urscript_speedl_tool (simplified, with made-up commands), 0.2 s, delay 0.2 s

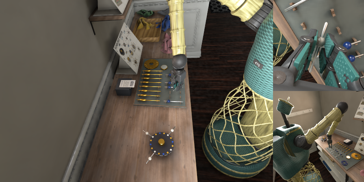R 174 873 808, 0 100 1, -64 -1 77, 15. Camera 966, -9 73 67, 99 13 0

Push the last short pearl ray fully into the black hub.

speedl(in_tool([0.246, -0.150, 0.002, -0.02, -0.01, -1.03]), a=5)
rq_move(255)
